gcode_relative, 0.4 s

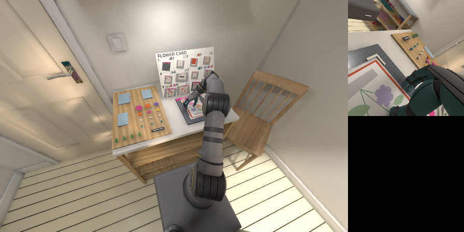R 499 -136 30, 3 6 -100, -6 100 6, 41, tips 12 13 105, 18 66 105, 4 66 105. Base. Head -18 50. Camera 13 134 579, 61 -20 -77, -31 -95 0

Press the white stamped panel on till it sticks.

G91 G1 X0.5 Y1.6 Z0.3 A0.2 B0.1 C0.0 S40.8
M100 (thumb) 1.0 0.3 0.0
